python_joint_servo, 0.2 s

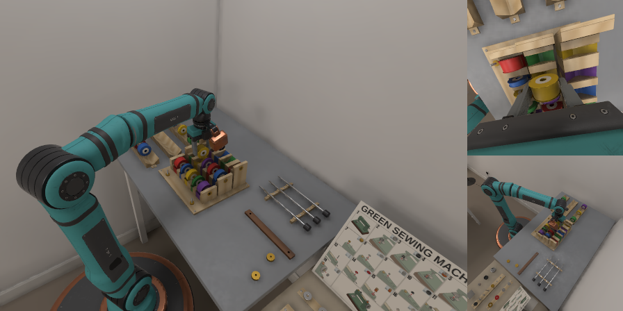R joints -45 -11 110 0 81 112, 400 338 120, 0 0 -100, 92 39 0, 55. Camera 246 -585 811, 24 76 -61, 96 -26 6
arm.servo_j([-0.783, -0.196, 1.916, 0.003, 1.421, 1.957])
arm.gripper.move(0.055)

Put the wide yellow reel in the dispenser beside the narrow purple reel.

arm.servo_j([-0.784, -0.195, 1.937, 0.003, 1.398, 1.957])
arm.gripper.move(0.045)
